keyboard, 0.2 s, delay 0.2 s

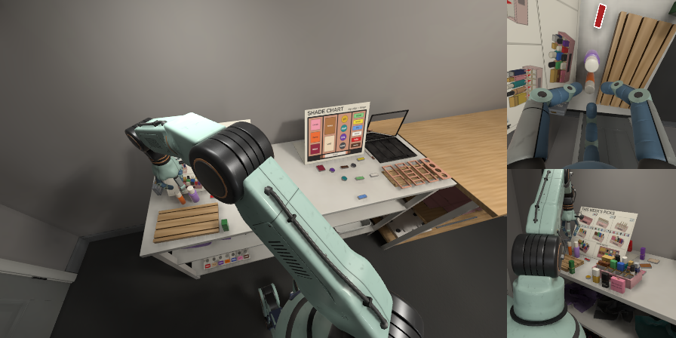R -300 554 380, 0 100 1, -17 1 -99, 33, tips 0 -25 146, 21 13 146, -21 13 146. Base. Camera 693, 0 77 64, 100 0 0

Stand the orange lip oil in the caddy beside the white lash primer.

> a2 f4 q1
